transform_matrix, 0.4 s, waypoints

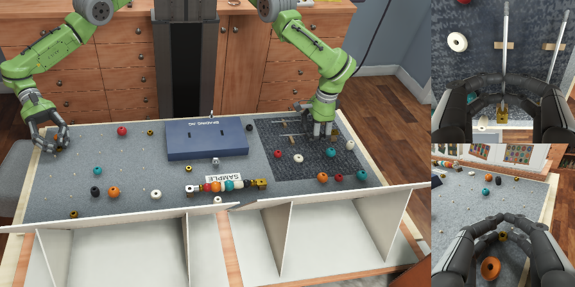R 512 -428 36, 77 44 -46, 50 -87 0, 0, tips 18 -5 146, 18 8 146, -18 14 146, -18 -16 146. L 546 333 34, -1 0 -100, -100 0 1, 0, tips 18 8 130, 18 -7 130, -18 -8 130, -18 8 131. Base. Camera 1249 -132 757, -69 16 -71, 16 99 6
right matrix: 0.401 0.498 0.769 0.512 0.231 -0.867 0.442 -0.428 0.886 0.000 -0.463 0.036; gripper: 0.000; thumb: 0.018 -0.005 0.146; index: 0.018 0.008 0.146; middle: -0.018 0.014 0.146; ring: -0.018 -0.016 0.146
left matrix: 0.002 -1.000 -0.005 0.546 -1.000 -0.002 0.002 0.333 -0.002 0.005 -1.000 0.034; gripper: 0.000; thumb: 0.018 0.008 0.130; index: 0.018 -0.007 0.130; middle: -0.018 -0.008 0.130; ring: -0.018 0.008 0.131
base: 0.000 0.000 0.000

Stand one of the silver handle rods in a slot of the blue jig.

right matrix: 0.403 0.499 0.767 0.512 0.233 -0.866 0.442 -0.428 0.885 0.001 -0.465 0.034; thumb: 0.018 -0.002 0.144; index: 0.018 0.004 0.145; middle: -0.018 0.010 0.144; ring: -0.018 -0.011 0.145
left matrix: 0.003 -1.000 -0.007 0.542 -0.976 -0.001 -0.219 0.279 0.219 0.008 -0.976 0.077; thumb: 0.018 0.005 0.128; index: 0.018 0.001 0.125; middle: -0.018 0.000 0.126; ring: -0.018 -0.001 0.126
